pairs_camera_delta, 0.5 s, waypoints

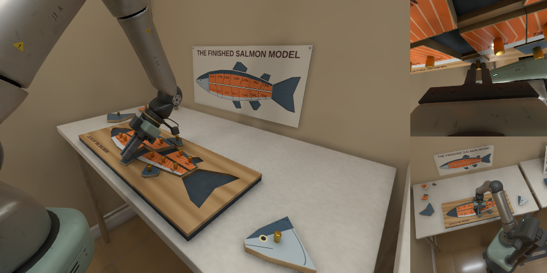R -241 53 619, -59 81 -6, 53 34 -77, 12. Base. Camera 1172, -2 -91 -42

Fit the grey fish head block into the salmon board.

position x=+0 y=-3 z=-1 rotation rx=+0.1 ry=+0.1 rz=-0.1 grip=+13 | base forward=+0 left=+0 turn_left=+0.0
